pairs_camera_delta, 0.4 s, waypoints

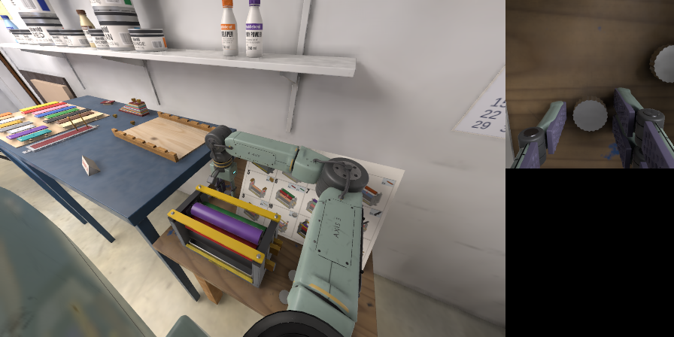R -104 95 689, 0 77 64, -90 -28 34, 43. Base. Head 32 39. Camera 1355, 0 -77 -64

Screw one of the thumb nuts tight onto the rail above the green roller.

position x=+0 y=+0 z=+0 grip=-43 | base forward=+0 left=+0 turn_left=+0.0 | head pan=-0.5 tilt=+0.0
